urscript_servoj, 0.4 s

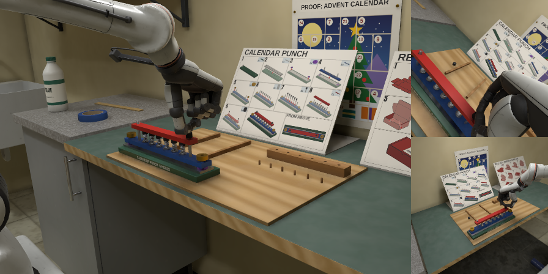R joints 14 -15 122 16 48 -60, 533 -28 967, 4 1 -100, 96 28 4, 0, tips 24 57 152, 27 72 154, 9 64 89, -14 61 80, -31 59 72. Torso joints 363. Base. Camera -57 -750 1229, 63 72 -28, 74 -67 -5
servoj([0.2524, -0.2564, 2.1244, 0.2870, 0.8424, -1.0470])
rq_move(255)
set_thumb([0.024, 0.057, 0.152])
set_index([0.027, 0.072, 0.154])
set_middle([0.009, 0.064, 0.089])
set_ring([-0.014, 0.061, 0.080])
set_little([-0.031, 0.059, 0.072])
set_torso([0.363])
set_base([0.000, 0.000, 0.0000])

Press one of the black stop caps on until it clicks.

servoj([0.2525, -0.2647, 2.1012, 0.2544, 0.8799, -1.0332])
rq_move(254)
set_thumb([0.027, 0.076, 0.144])
set_index([0.030, 0.055, 0.145])
set_ring([-0.015, 0.061, 0.079])
set_little([-0.030, 0.059, 0.073])
set_base([0.000, 0.000, 0.0002])
